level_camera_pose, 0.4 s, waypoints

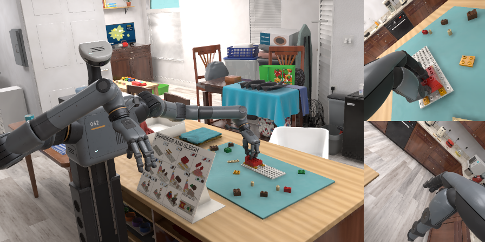R -165 453 1076, 0 100 0, 63 0 -78, 96, tips 17 -13 122, 29 106 123, 6 107 125, -18 107 121. L 299 799 1846, -4 100 -9, -57 5 82, 10, tips 16 -33 123, 25 -59 125, 6 -60 123, -14 -43 56. Base. Camera 862, -2 30 95, 100 8 0
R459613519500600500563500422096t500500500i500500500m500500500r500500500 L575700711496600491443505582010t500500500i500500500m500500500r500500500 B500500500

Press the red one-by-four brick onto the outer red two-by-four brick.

L575701711496599491444505583000t505472488i499516494m500511495
